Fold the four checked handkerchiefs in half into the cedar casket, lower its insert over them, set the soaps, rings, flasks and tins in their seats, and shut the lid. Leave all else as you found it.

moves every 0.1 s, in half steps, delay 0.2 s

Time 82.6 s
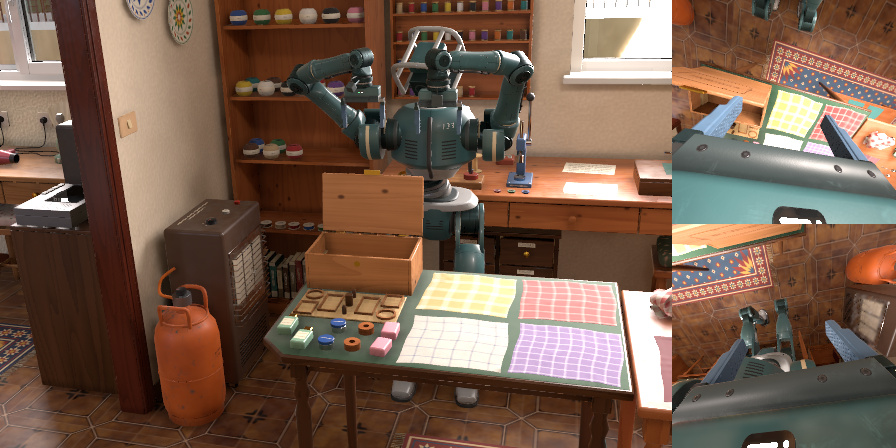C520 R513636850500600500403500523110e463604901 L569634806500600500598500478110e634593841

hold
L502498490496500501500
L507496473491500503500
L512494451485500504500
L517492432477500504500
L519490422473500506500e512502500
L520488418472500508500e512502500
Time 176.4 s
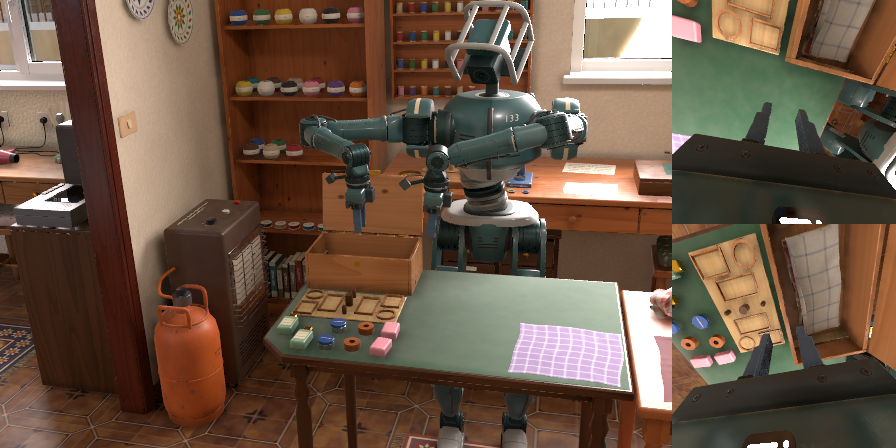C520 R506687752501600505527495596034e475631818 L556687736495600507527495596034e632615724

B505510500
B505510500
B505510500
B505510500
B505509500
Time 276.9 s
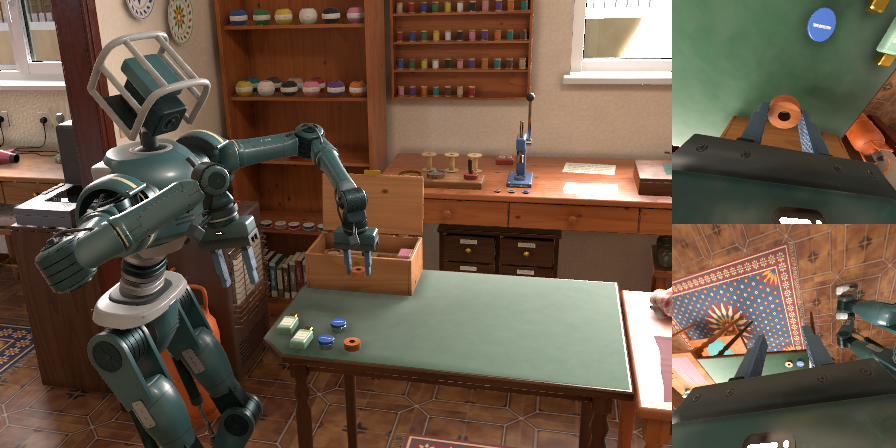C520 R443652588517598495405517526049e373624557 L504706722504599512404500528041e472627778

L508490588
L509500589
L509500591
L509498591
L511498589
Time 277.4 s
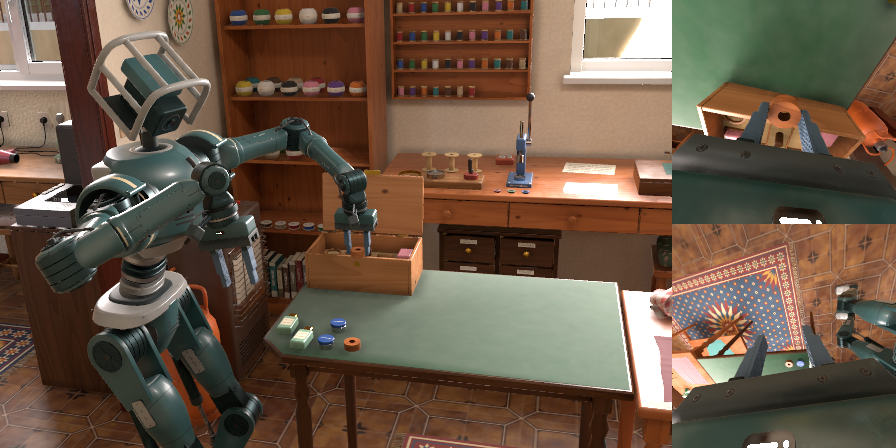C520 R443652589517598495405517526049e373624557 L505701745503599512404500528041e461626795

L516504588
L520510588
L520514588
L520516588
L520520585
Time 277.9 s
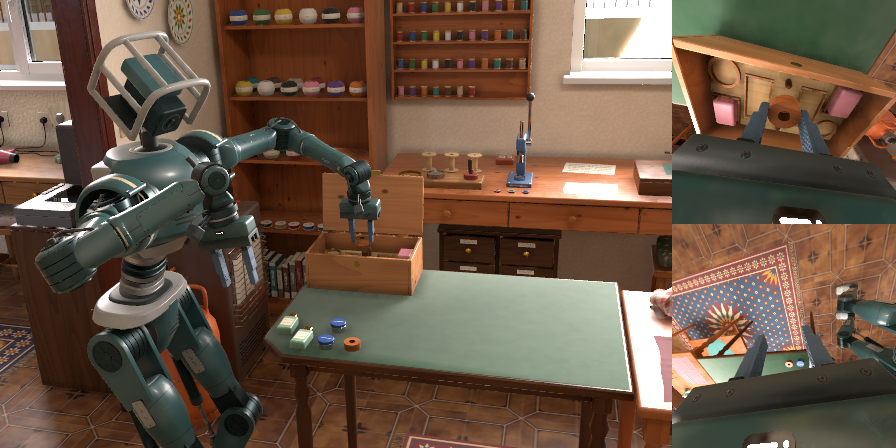C520 R443652589517598495405517526049e373624557 L508702768503599512404500528041e450628806

L518522576
L513534557
L509540534
Re500500502 L504528513e507498495
L502510502500500498500
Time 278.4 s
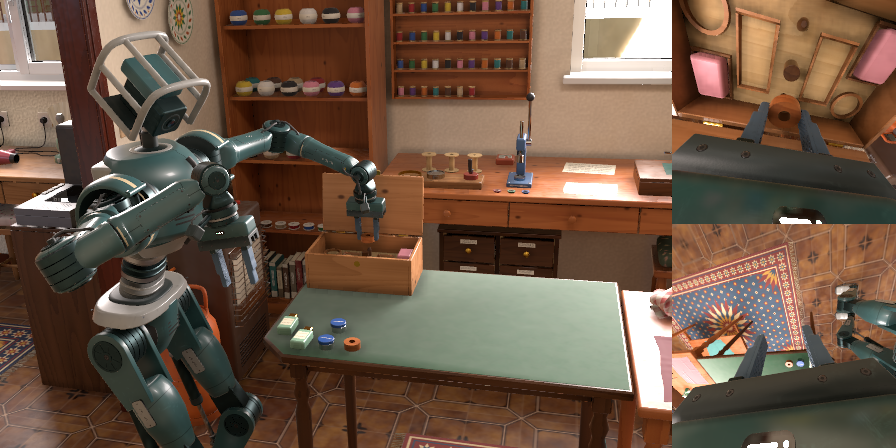C520 R443652589517598495405517526049e373624557 L513710787503599512404499528041e446631809

hold
hold
L500510500
L502518500
L502522500
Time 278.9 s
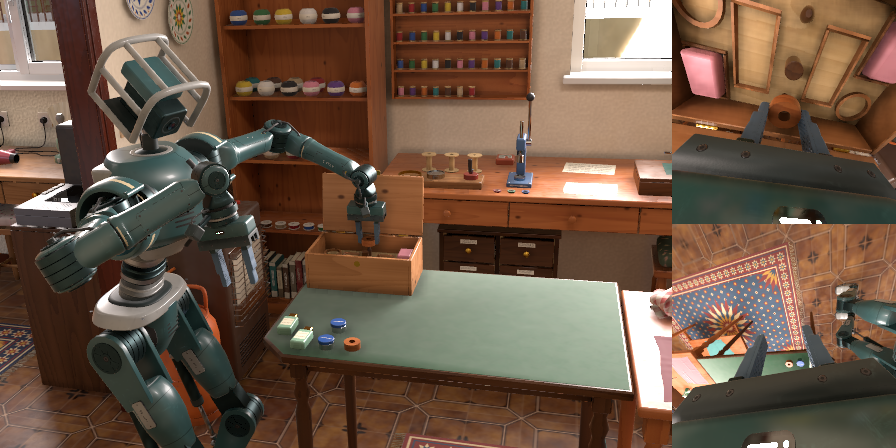C520 R443652589517598495405517526049e373624557 L513712788504599512404500528041e446630808

L502522498
L500520500
L500518500
L498518500
L500516500
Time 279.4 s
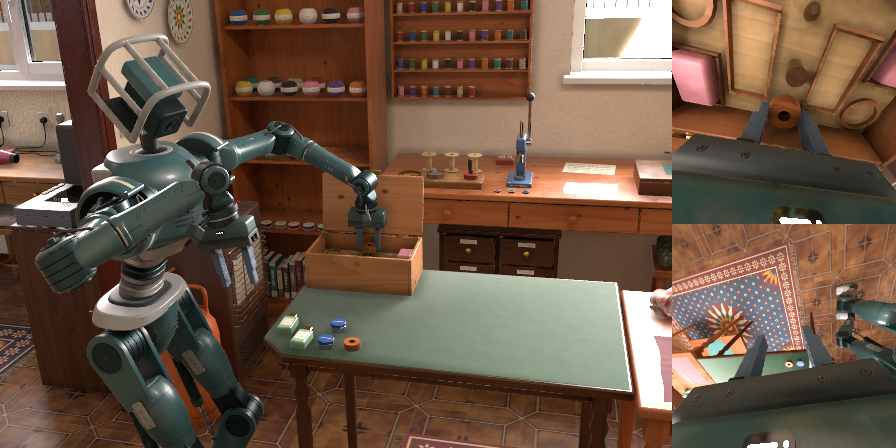C520 R443652589517598495405517526049e373624557 L513717788504599512404500528041e448632807

hold
L500502500
hold
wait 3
L500500500500500502510
hold
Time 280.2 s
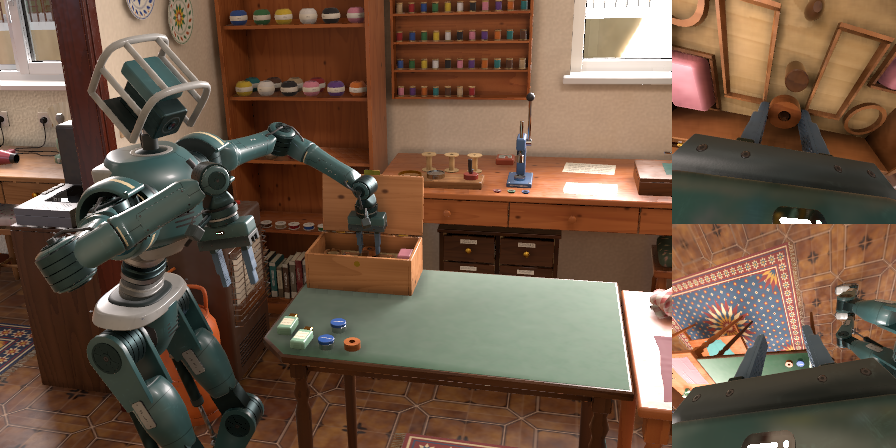C520 R443652589517598495405517526049e373624557 L513720788504599512404500528041e449632807

L500500500500500500500
hold
L500500500
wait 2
L500486498
L499468496
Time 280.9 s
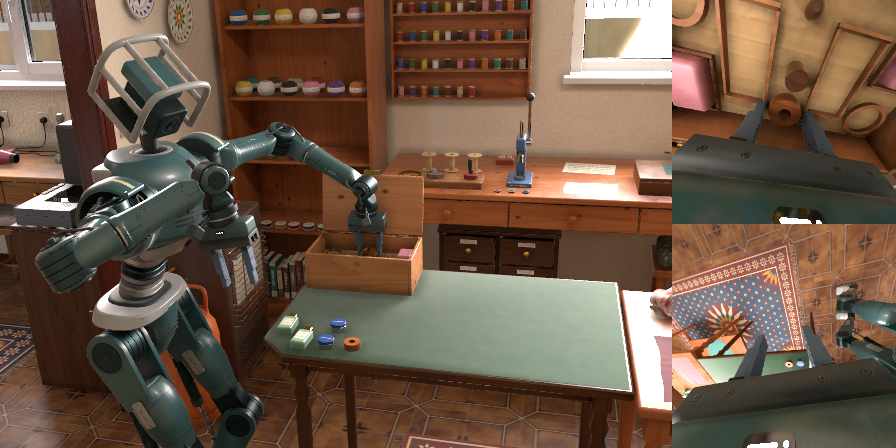C520 R443652589517598495405517526049e373624557 L513720788503599512404500528051e449632807

L496444487
L494430477
L492430462
L490444450500500500503
L489466431
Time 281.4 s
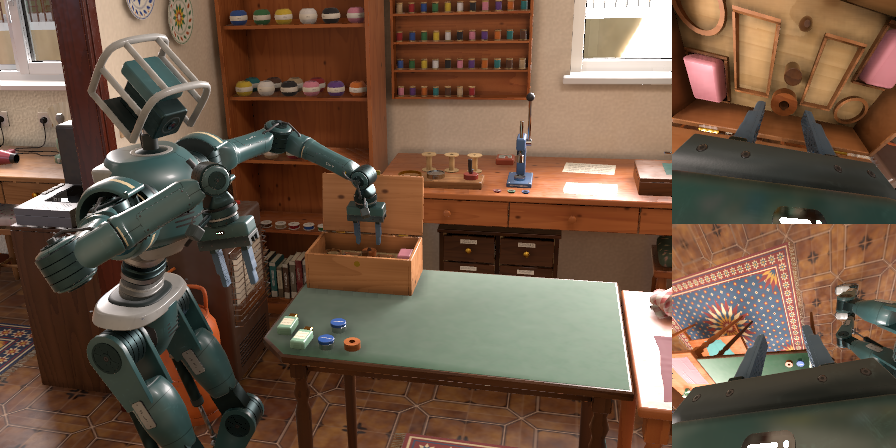C520 R443652589517598495405517526049e373624557 L513710786504599512404500528051e446630809

L488484415498500502500
L485494406496500501500e535488473
Re502504500 L485496406e537486472
L487496407496498501500e540488464
L487498407496498501503
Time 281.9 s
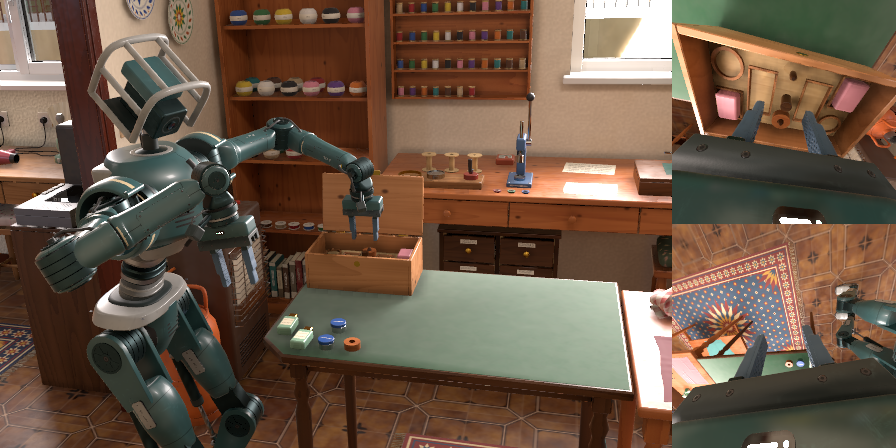C520 R443652589517598495405517526049e373623557 L510701766503599511404500528054e450628805

L489504409
L487512411496500501500
L489516407
L491518409496500501500
L489520407e543502438
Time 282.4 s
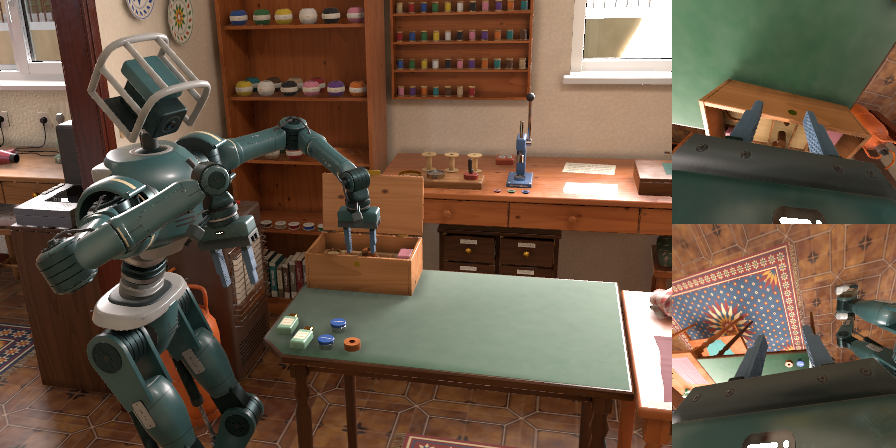C520 R443652589517598495405517526049e373624557 L506702742503600508404500527057e461626795

L489518409496500501500e539500438
L489516409
L491518411496500501500
L491518409
L489520409496500499500
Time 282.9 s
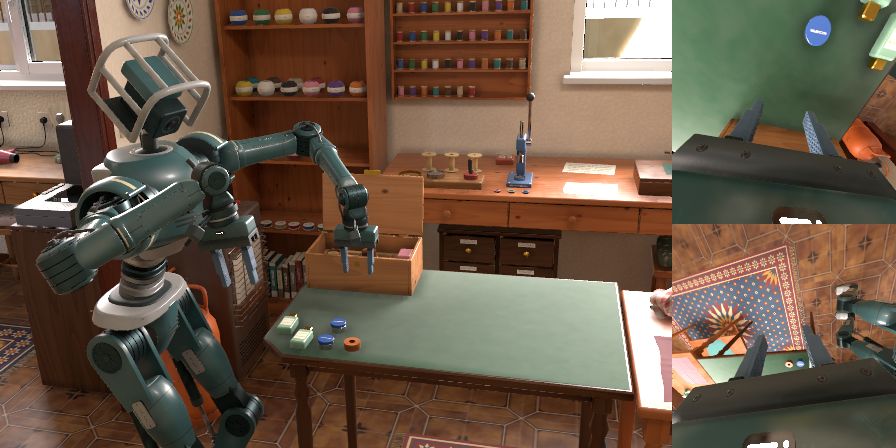C520 R443652589517598495405517526049e373624557 L503706717502600506404500527057e472627778

L489522409496502499500
L490526413496500501500
L490534417496500501500
L489542419
L489548421496500499500e504528426
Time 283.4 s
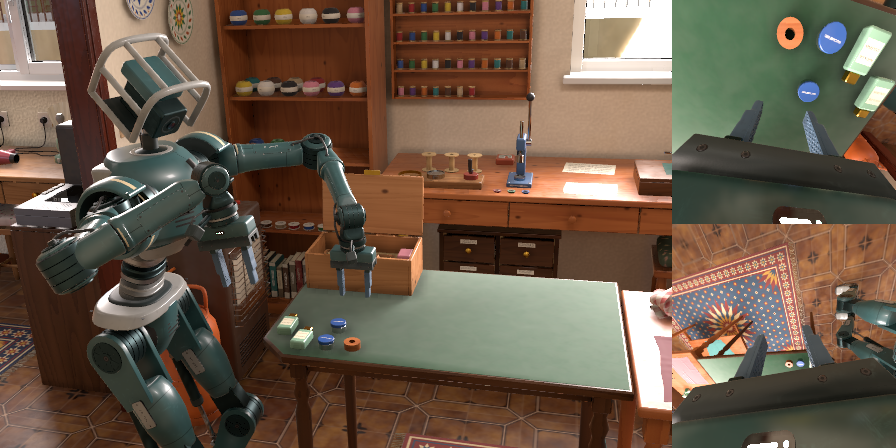C520 R443652589517598495405517526049e373624557 L501712693501600503404500527057e478632759

L490550425
L492552448
L494550475
L499530492
hold
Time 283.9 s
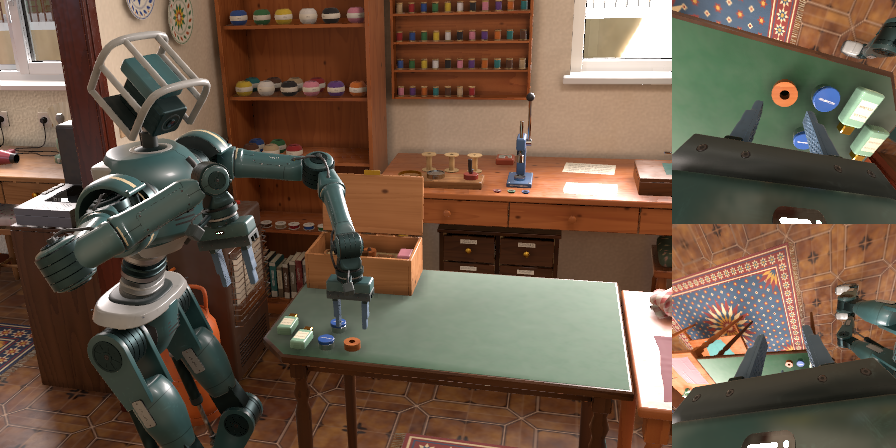C520 R443652588517598495405517526049e373624557 L498725674501600501404500527057e479640741

hold
hold
L500514500500500500497
L500526498500500500496
L500534498
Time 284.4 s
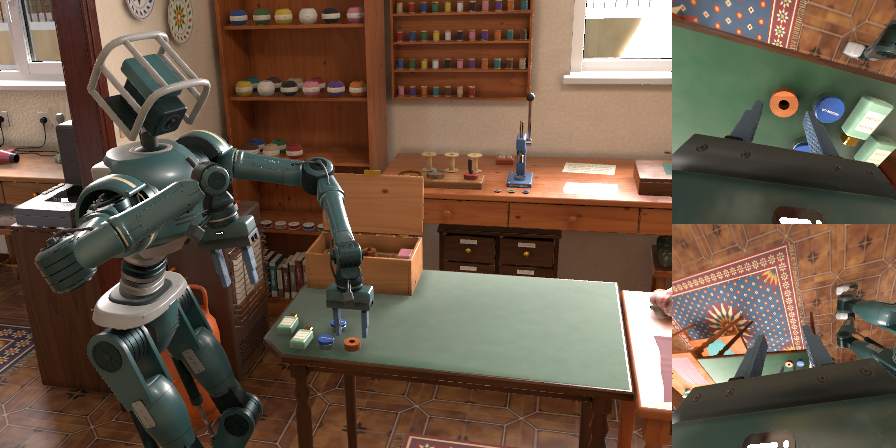C520 R443652589517598495405517526049e373624557 L498729673501600500404501527057e479643739

L500530500
L500518502
L500508500
hold
hold
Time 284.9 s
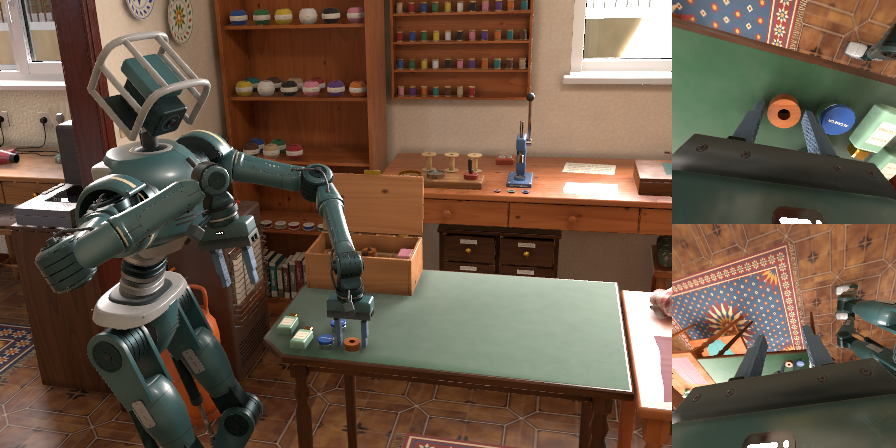C520 R443652589517598495405517526049e373624557 L498735673501600501404501527053e478647737

L500498500500500500496
hold
L500500500500500500496
L500500500500500500496
hold
L500500500500500500496
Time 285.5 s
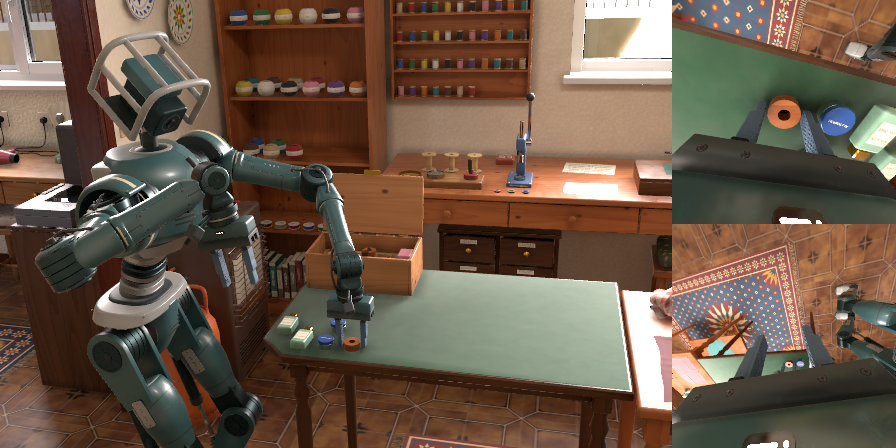C520 R443652589517598495405517526049e373624557 L498735673501600501404501527049e478647737

hold
L500500500500500500496
hold
L500500500500500500496
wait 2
L499478504
L501456508
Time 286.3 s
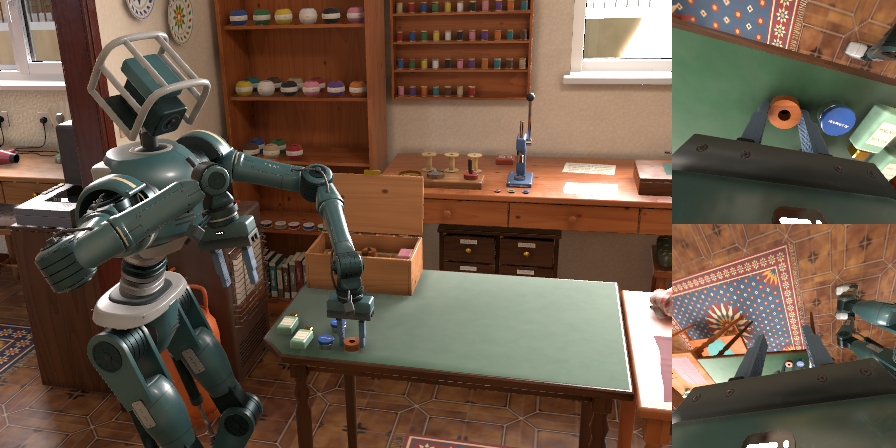C520 R443652589517598495405517526049e373624557 L498736673501600501404501527041e478647737

L502434514
L500426522
L503436545
L503454567
L503462580
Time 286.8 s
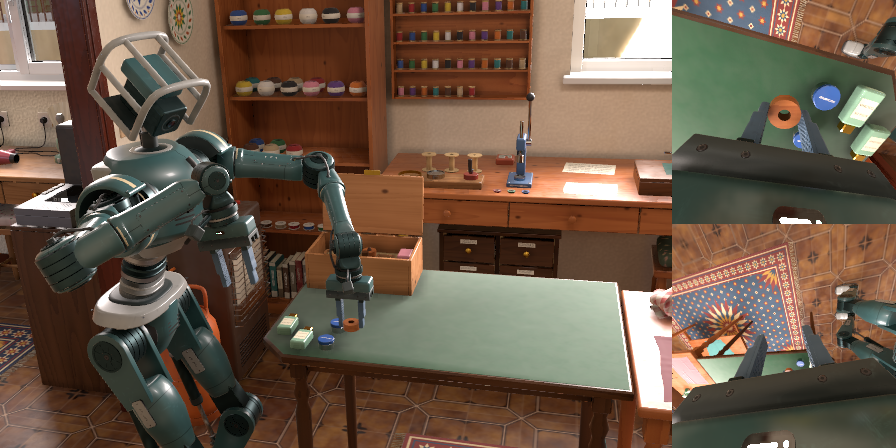C520 R443652588517598495405517526049e373624557 L498721677501600500404501527041e479639743

L503464580
L503464578502502502500
L503464582
Re500500500 L503464580e478472571
L505466580e474474569
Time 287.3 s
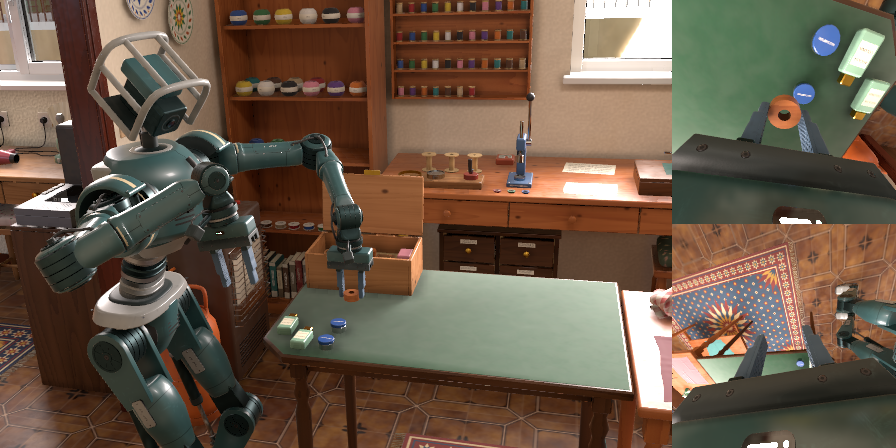C520 R443652588517598495405517526049e373624557 L499711698501600500404500528041e478632763

L505468580
L505472582
L506484584
L510490587
L511494589
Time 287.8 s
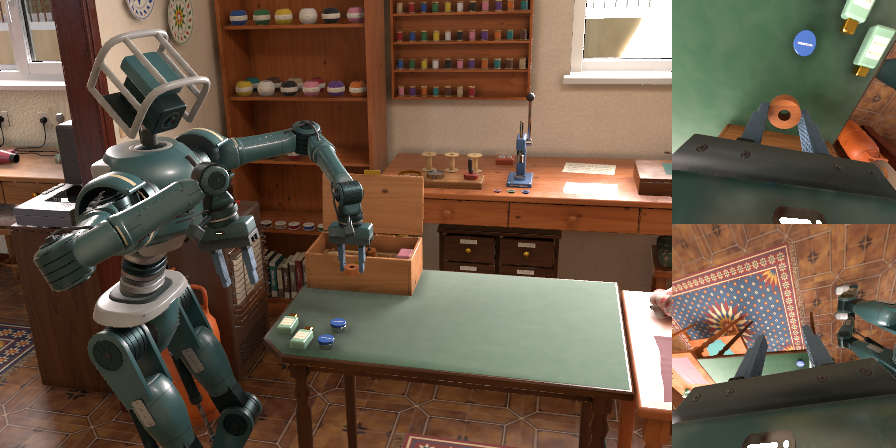C520 R443652589517598495405517526049e372623557 L500703719500600501404500528041e470626782

L510494587
L510496585
L512496587
L512500585
L512508583
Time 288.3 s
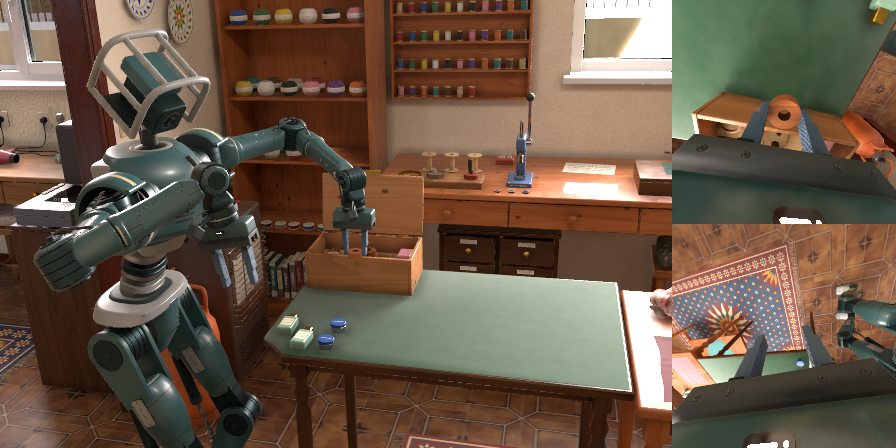C520 R443652589517598495405517526049e372623557 L502701742500600501404500528041e459627798

L512522575
L513534565
L510544540500500498500
L503546519
L501530504
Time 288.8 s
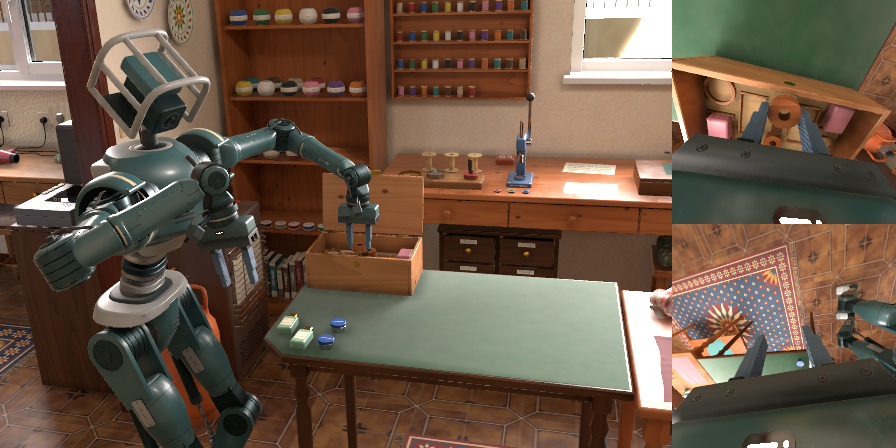C520 R443652589517598495405517526049e372623557 L506706762500600501404500528041e450629806

hold
hold
hold
Re504512501 L500508500e498514498
L500520500
L500524500
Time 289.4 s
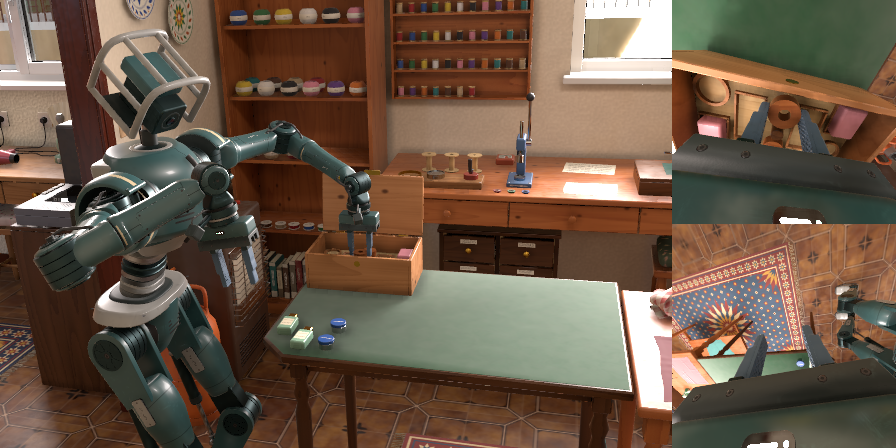C520 R443652589517598495405517526049e372623557 L506712763501600501404500528041e450631806

L502522500
L500522500
L500520500
L500518500
L500516500
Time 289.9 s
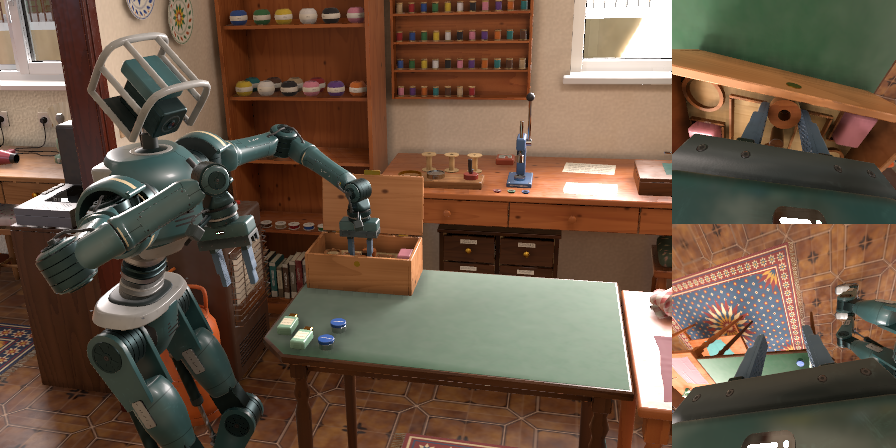C520 R443652589517598495405517526049e373624557 L506717763500600501404500528041e451634805

L500510500
hold
hold
hold
hold
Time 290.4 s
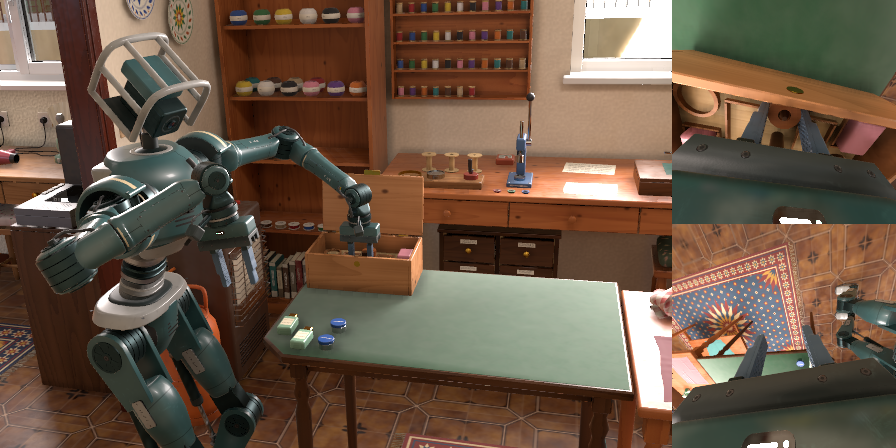C520 R443652589517598495405517526049e373624557 L506721763501600501404500528041e452635804

hold
L500500500500500500510
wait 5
L500486500
L500468500
L498444498
